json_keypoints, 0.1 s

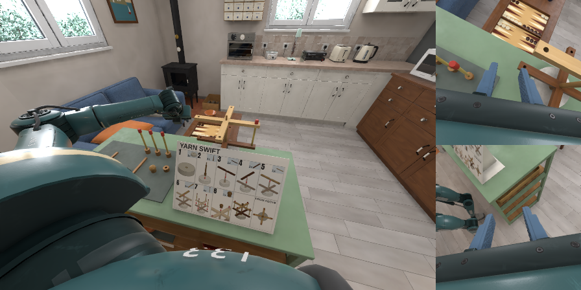R 500 -405 346, 12 73 -68, 99 -16 0, 48. L 516 532 265, 55 40 -73, 59 -81 0, 36. Base. Head 34 40. Camera 100 47 622, 64 43 -64, 56 -83 0
{"right": {"points": [485.5, -492.5, 427.7, 466.5, -399.8, 346.6, 533.0, -410.9, 346.4]}, "left": {"points": [450.3, 484.4, 353.4, 532.7, 509.5, 265.3, 499.6, 555.1, 265.3]}, "base": [0.0, 0.0, 0.000], "head": [0.590, 0.699]}

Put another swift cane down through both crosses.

{"right": {"points": [485.6, -492.4, 427.7, 466.6, -399.7, 346.5, 533.2, -410.9, 346.3]}, "left": {"points": [427.0, 518.0, 333.5, 505.7, 553.1, 245.4, 467.5, 594.5, 245.7]}, "base": [-0.2, 0.2, 0.000], "head": [0.589, 0.699]}
